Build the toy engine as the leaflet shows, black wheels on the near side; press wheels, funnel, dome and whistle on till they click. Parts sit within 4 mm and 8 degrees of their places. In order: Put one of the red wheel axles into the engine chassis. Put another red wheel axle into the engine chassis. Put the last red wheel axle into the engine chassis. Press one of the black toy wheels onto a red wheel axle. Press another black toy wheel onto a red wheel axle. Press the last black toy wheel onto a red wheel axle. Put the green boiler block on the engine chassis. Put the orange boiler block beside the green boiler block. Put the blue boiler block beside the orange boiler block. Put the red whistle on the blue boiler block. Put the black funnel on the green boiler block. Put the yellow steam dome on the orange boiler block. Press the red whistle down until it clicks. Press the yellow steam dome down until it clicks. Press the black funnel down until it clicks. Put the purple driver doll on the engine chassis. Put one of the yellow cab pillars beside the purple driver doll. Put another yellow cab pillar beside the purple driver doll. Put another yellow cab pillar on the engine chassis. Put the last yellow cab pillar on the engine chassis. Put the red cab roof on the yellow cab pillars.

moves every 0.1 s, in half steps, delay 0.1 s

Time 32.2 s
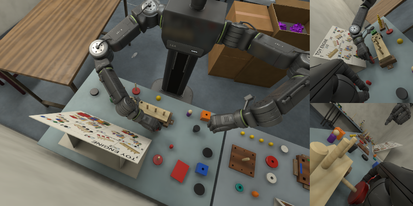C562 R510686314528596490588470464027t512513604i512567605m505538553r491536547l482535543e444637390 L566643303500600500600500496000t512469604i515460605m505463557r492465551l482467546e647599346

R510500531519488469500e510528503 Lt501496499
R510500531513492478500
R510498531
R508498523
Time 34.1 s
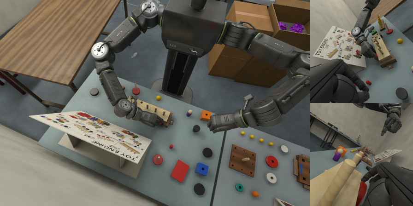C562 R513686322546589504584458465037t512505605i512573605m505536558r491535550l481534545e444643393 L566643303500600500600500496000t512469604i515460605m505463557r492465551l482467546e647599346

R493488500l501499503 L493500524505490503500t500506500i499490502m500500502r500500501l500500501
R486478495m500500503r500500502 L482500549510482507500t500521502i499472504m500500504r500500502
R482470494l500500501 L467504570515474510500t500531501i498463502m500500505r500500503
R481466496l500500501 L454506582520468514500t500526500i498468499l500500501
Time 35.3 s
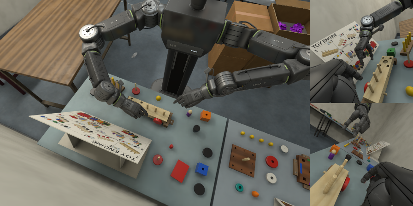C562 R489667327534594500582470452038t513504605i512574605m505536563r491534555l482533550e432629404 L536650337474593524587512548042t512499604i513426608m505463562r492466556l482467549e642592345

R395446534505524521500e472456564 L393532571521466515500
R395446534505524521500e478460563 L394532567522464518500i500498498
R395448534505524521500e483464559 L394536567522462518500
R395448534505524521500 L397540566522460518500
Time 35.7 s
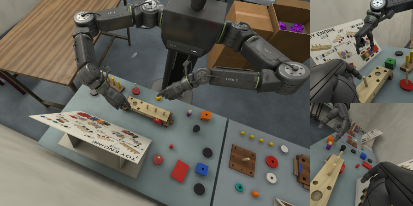C562 R470658333522598499577482439038t513504605i512574605m505536563r491534555l482533550e426620417 L517656350461587530574510567042t512498604i513424606m505463562r492466556l482467550e625602334

R398450533503522520500 L402546565522460518500
R402452531503522520500 L409552563522460518500e379624495
R412458528503520520500 L423564556522462518500e394620511
R423462526504518518500 L438572549520464517500
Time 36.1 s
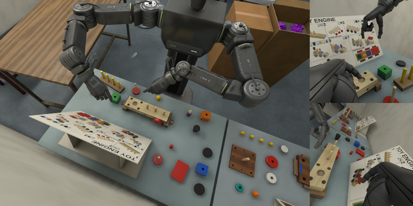C562 R451650339510599498569492428038t513504605i512574605m505536563r491534555l482533550e424615427 L499664361446578531555506583042t512498604i513423606m505463562r492466556l482467550e604622329

R433468521504516515500 L453576538515470513500
R443470518504512512500 L465570529511476508500
R464480513501508508500 L475560521508484506500e466564527
L482546514505490503500
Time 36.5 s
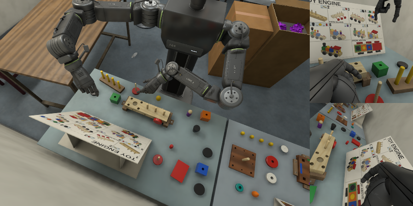C562 R437644343501600500562499421038t513504605i512574605m505536563r491534555l482533550e423613432 L490678368435570528539500592042t512498604i513423606m505463562r492466556l482467550e589644335

L490528507
hold
R503498500
hold
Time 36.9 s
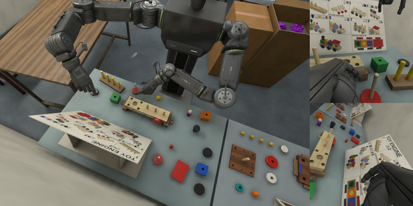C562 R437643343500600500561500421038t513504605i512574605m505536563r491534555l482533550e423613432 L488682369434570527537500593042t512498604i513423606m505463562r492466556l482467550e588647337

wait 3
R504498501
R506498502
hold
hold
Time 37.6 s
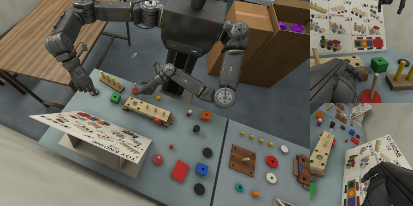C562 R437643343500600500561500421038t513504605i512574605m505536563r491534555l482533550e423613432 L488682369434570527537500593042t512498604i513423606m505463562r492466556l482467550e588647337

hold
L498510503
L494520505
L490528507
L488528506
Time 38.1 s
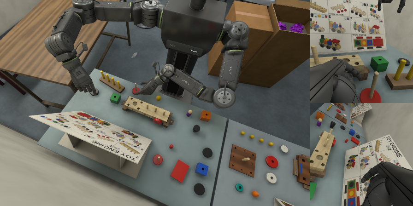C562 R437643343500600500561500421038t513504605i512574605m505536563r491534555l482533550e423613432 L487684370434570527537500593042t512498604i513423606m505463562r492466556l482467550e587649338

L489528505
L491530506e489514509
L491526506e489510509
L491522506e489510509
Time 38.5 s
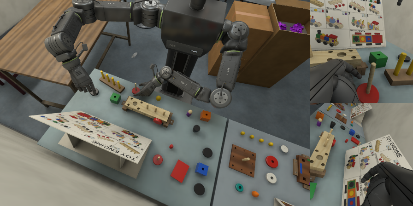C562 R437643343500600500561500421038t513504605i512574605m505536563r491534555l482533550e423613432 L485690370434570527537500593042t512498604i513423606m505463562r492466556l482467550e585652340

L495514504e494508505
Le498504503
hold
Lt500497500i500502500
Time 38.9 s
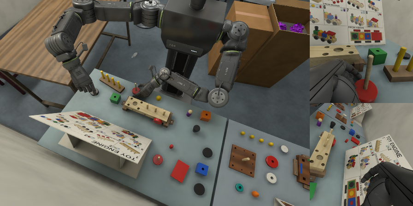C562 R437643343500600500561500421038t513504605i512574605m505536563r491534555l482533550e423613432 L483692371434570527537500593042t513498604i513423606m505463562r492466556l482467550e584653341

Lt500494500i500504500
hold
Lt499495500i499505500
Lt499495500i499505500
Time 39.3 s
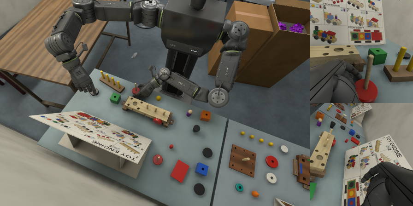C562 R437643343500600500561500421038t513504605i512574605m505536563r491534555l482533550e423613432 L483692371434570527537500593038t514495604i513425605m505463562r492466556l482467550e584653341

hold
Lt499496500i499505500
Lt499496500
Lt499496500i499505500
Li500505500
Lt500496500
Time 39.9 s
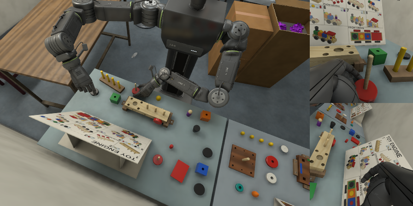C562 R437643343500600500561500421038t513504605i512574605m505536563r491534555l482533550e423613432 L483692371433570527537500593030t513489604i513429605m505463562r492466556l482467550e584653341

Li500505500
Lt500498500i500503500
Lt499491499i500510499m500500498r500500498l500500499
Lt500484498i501517498m500500497l500500498
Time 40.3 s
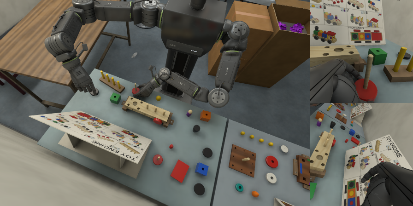C562 R437643343500600500561500421038t513504605i512574605m505536563r491534555l482533550e423613432 L483692371433570527537500593028t514488605i513431605m505463562r492466556l482467550e584653341

Lt500482497i501518497r500500497
L502498501t500481496i501519497m500500497l500500498
L502494501i501519497m500500497r500500498l501500498
L502484501r500500498
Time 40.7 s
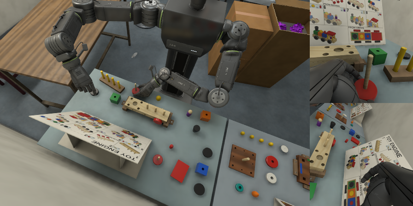C562 R437643343500600500561500421038t513504605i512574605m505536563r491534555l482533550e423613432 L483692371434570527537500593026t513486605i513432605m505463559r492467553l482467548e584653341

L501464498494504498500m500500497r500500498l500500498
L500446493489510495500e489450477
L496434488481518489500m500500498r500500498l500500498e483424468
L494430484476524483500m500500498r500500498
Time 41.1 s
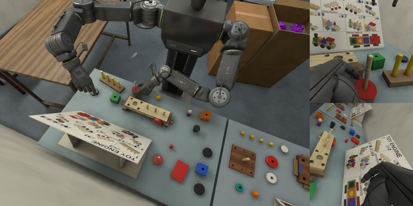C562 R437643343500600500561500421038t513504605i512574605m505536563r491534555l482533550e423613432 L483686370436572526541503591026t513486604i512432605m505463555r492467551l482467546e583649339

L493434478472528480500
L495442477472530480500m500499498r500499498l500499499
L492452473471530482500
L492462470469530481500e488414489
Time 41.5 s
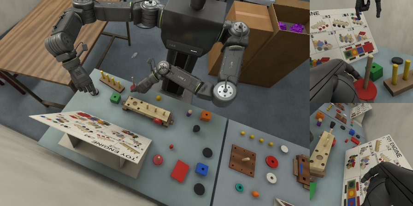C562 R437643343500600500561500421038t513504605i512574605m505536563r491534555l482533550e423613432 L482675366449583523556512582026t513486604i512432605m505463553r492466549l482466544e580633334

L492472467469528481500e483416496
L491478464469528481500r499499499l500499499
L491482461472528480500
L491484461472530480500
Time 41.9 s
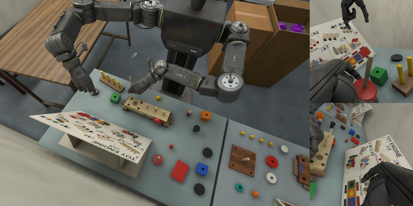C562 R437643343500600500561500421038t513504605i512574605m505536563r491534555l482533550e423613432 L480670359465593513573519565026t513486604i512432605m505462553r492465548l482465543e577615333

L491486461471530482500
L491488461469528481500
L490492459469528481500
L490494459469528481500e474446519
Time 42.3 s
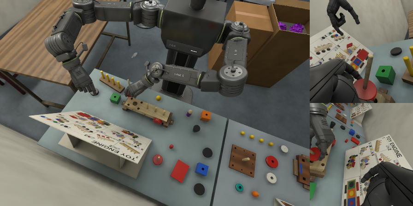C562 R437643343500600500561500421038t513504605i512574605m505536563r491534555l482533550e423613432 L479669351478598500586519547026t513486604i512432605m505462553r491465547l482465543e575605334

L490496459471530482500
L489496460471530482500e476466517
L492496460469528481500e484490508
L492498460469528481500e485508504
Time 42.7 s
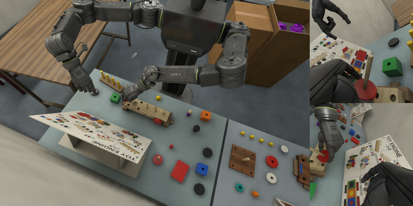C562 R437643343500600500561500421038t513504605i512574605m505536563r491534555l482533550e423613432 L477668343488598485595515527026t513486604i512432605m505462553r491465547l482465543e571598337

L492500460469528481500e491524499
L491502461471528482500e490532497
L492504463469528481500e490534497
L492504463469530481500e488534499
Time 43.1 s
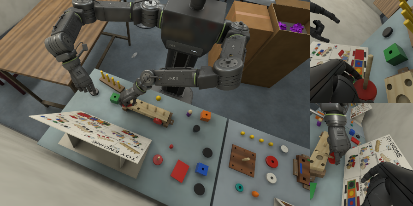C562 R437643343500600500561500421038t513504605i512574605m505536563r491534555l482533550e423613432 L475669336495596471599508510026t513486604i512432605m505462553r491465547l482465543e570601337

L492506463469530481500e488540499
L493508465469530481500e487540501
L494510467469528481500e490546500
L496512468469528481500e489544502
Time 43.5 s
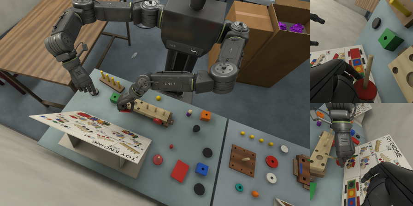C562 R437643343500600500561500421038t513504605i512574605m505536563r491534555l482533550e423613432 L473670328500589454600496491026t513486604i512432605m505462553r491465547l482465543e568607337

L495514469469530481500e489550502
Re501502496 L496520475469530481500e488550506
L498530479469530481500e485556507
L498540482471528482500e489558509
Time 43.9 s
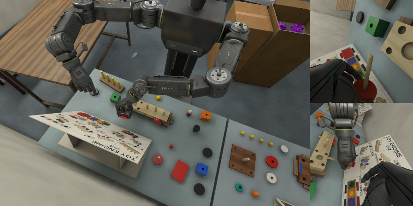C562 R437643343500600500561500421038t513504605i512574605m505536563r491534555l482533550e423613432 L472673322500579438595481476026t513486604i512432605m505462553r491465547l482465543e566616337

L499550487474524484500e492564511
L501558491479520488500e491564513
L504554498486512492500e494560513
L504544501493508495500e499554512
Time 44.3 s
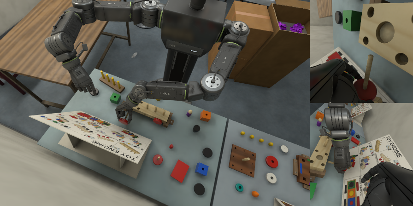C562 R437643343500600500561500421038t513504605i512574605m505536563r491534555l482533550e423613432 L471682319498569428588468466026t513486604i512432605m505462553r491465547l482465543e565626339

L502526504
hold
hold
hold
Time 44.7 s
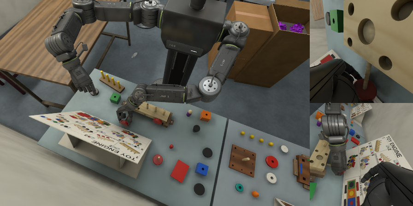C562 R437643343500600500561500421038t513504605i512574605m505536563r491534555l482533550e423613432 L471687320497568426587466465026t513486604i512432605m505462553r491465547l482465543e565633340

L506498502
L508496503e502512501
L509496504503500500500e506516502
L509496504e503518502
Le503512502
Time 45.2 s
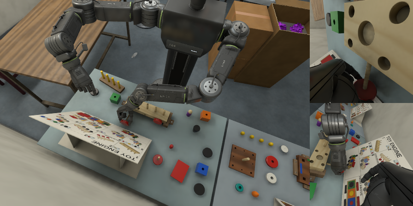C562 R437643343500600500561500421038t513504605i512574605m505536563r491534555l482533550e423613432 L472686320497569427587466464026t513486604i512432605m505462553r491465547l482465543e566635340

L507496505
L505498506
L506498509
L506498509
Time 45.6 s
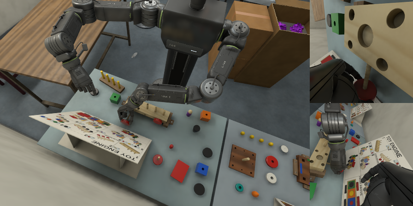C562 R437643343500600500561500421038t513504605i512574605m505536563r491534555l482533550e423613432 L473686321497569427587466464026t513486604i512432605m505462553r491465547l482465543e567636340

L506498512
L506498512
L506498512
L504498508
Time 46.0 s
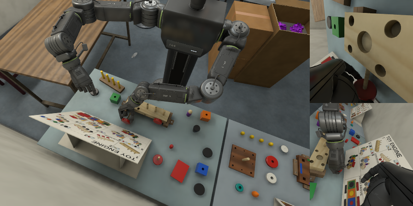C562 R437643343500600500561500421038t513504605i512574605m505536563r491534555l482533550e423613432 L474686322497569427587466464026t513486604i512432605m505462553r491465547l482465543e568637340

hold
hold
hold
L506498509
L508498516502498501500
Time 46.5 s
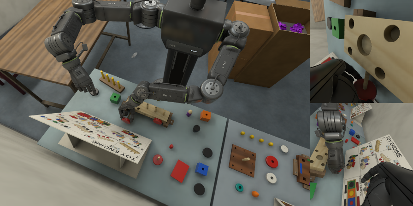C562 R437643343500600500561500421038t513504605i512574605m505536563r491534555l482533550e423613432 L474686323497569427587466464026t513486604i512432605m505462553r491465547l482465543e568637340

L510498514514496505500
L507496507527492510500
L505494503538492512500
L505494503542492513500
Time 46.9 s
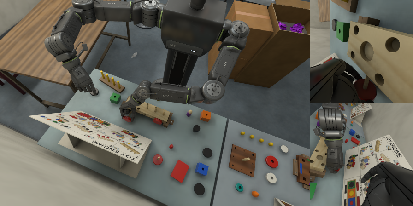C562 R437643343500600500561500421038t513504605i512574605m505536563r491534555l482533550e423613432 L475686325497576435589473464026t513486604i512432605m505462553r491465547l482465543e569638339

L507494505544492514500
L508496506544494514500
L510494507544496514500
L511496508544498514500
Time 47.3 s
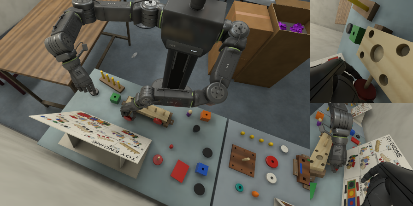C562 R437643343500600500561500421038t513504605i512574605m505536563r491534555l482533550e423613432 L476686327492591460592492462026t513486604i512432605m505462553r491465547l482465543e574641338

L511496508544500514500
L510498510544500514500
L510498510544502511500
L509498511544504511500
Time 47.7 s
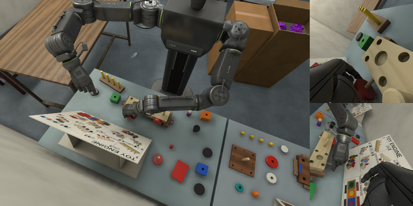C562 R437643343500600500561500421038t513504605i512574605m505536563r491534555l482533550e423613432 L477686329485597483592508463026t513486604i512432605m505462553r491465547l482465543e577644339

L511498513542506513500
L511500513544506514500
L512500511544508514500
L510500510544510514500
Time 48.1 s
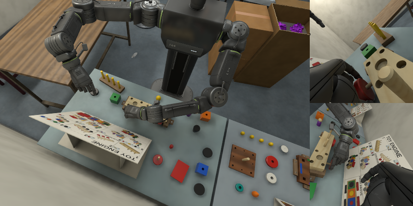C562 R437643343500600500561500421038t513504605i512574605m505536563r491534555l482533550e423613432 L478686331477597510590525464026t512486604i512432605m505462553r491465547l482465543e578650341

L510500510541512515500
L511502513538512512500
L510500514526508509500
L508500516514504505500
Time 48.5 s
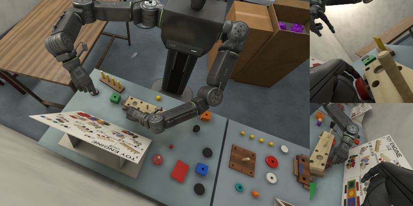C562 R437643343500600500561500421038t513504605i512574605m505536563r491534555l482533550e423613432 L479686334472589536585541466026t512486604i512432605m505462553r491465547l482465543e575654344

L506498512
hold
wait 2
Lt500491499i501510499r500499500
Lt499500500i500501500r500500499
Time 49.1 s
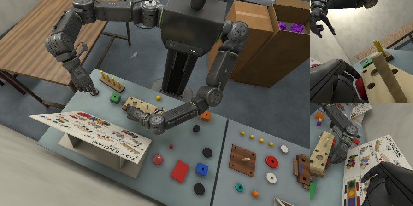C562 R437643343500600500561500421038t513504605i512574605m505536563r491534555l482533550e423613432 L480686336471587539584543467027t512486604i512432605m505462553r491465547l482465543e575655345

Lt500501500i500499500r500501500
Lt500501500i500498500r500501500
Lt500501500i500498500
Lt500502500i500497500r500499500
Lt500507500i500495500m500501503r500500502l500501503
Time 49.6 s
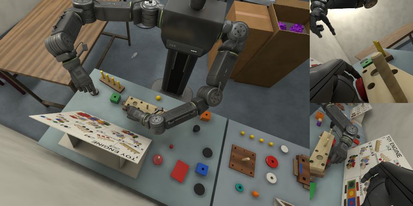C562 R437643343500600500561500421038t513504605i512574605m505536563r491534555l482533550e423613432 L480686336471587539584543467030t512488605i512429605m505462553r491466547l482465543e575655345

Lt501506500i501497500m500500505r500500504
Li501500500m500500505r500501504l501502505
Lm500500505l500501503
L504492498t500502500i500501500m500500504r500501503l500500502
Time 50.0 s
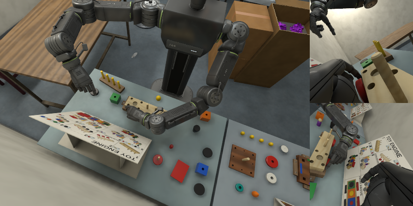C562 R437643343500600500561500421038t513504605i512574605m505536563r491534555l482533550e423613432 L480686336471587539584543467037t512494605i513426605m505463558r492466551l482467547e575655345

L507482490t500501500i500499500m500501504l500500501
L509472484l500500501
L511468481r500500502l500500501
L512460484500498500500t500503500i500497500l500500501e506478482
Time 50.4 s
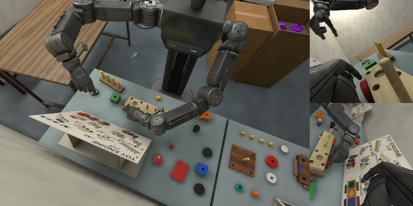C562 R437643343500600500561500421038t513504605i512574605m505536563r491534555l482533550e423613432 L480683334471587539584543467038t513495605i513426605m505464562r492467553l482467548e575654344

L510448485503494500500
L512430486507488497500i500498500
L514410483510480497500t500501500l501500501
L521400473515472496500
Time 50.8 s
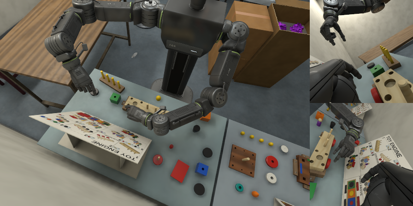C562 R437643343500600500561500421038t513504605i512574605m505536563r491534555l482533550e423613432 L482673331470587539586543472042t512498605i513423605m505464562r492467555l482467549e578651341

L527400465518468496500
L534414455521464495500e549468476
L540432447521462495500
L546450439521460495500
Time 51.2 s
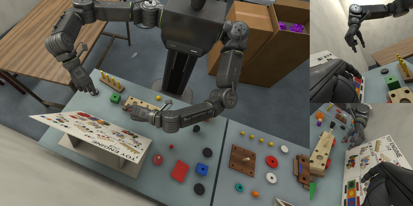C562 R437643343500600500561500421038t513504605i512574605m505536563r491534555l482533550e423613432 L486657324464584542591542495042t512498605i513423605m505464562r492467555l482467550e586645337

L548466436521460495500
L550476433521460495500
L551484431521462495500
L550490430521462495500
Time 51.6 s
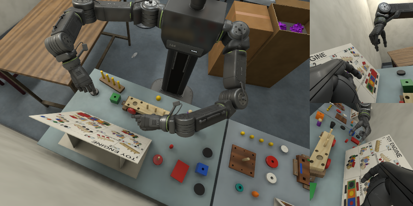C562 R437643343500600500561500421038t513504605i512574605m505536563r491534555l482533550e423613432 L495650310456579542589537526042t512498605i513423605m505464562r492467555l482467550e598642334

L551496428521460495500
L551500428521460495500
L553502429519460494500e537484497
L553508429519460494500e534484497
